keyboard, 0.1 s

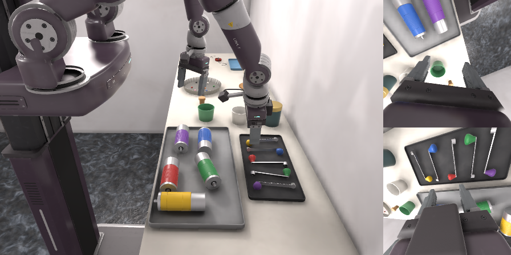R 184 454 728, 9 97 23, -5 23 -97, 58. L -6 404 959, -13 99 2, -82 -12 56, 79. Base. Camera 576, 0 51 86, 100 1 0

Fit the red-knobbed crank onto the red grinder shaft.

R> d14 f10 s3 i1 L> a8 f14 s27 i1 q6 j1
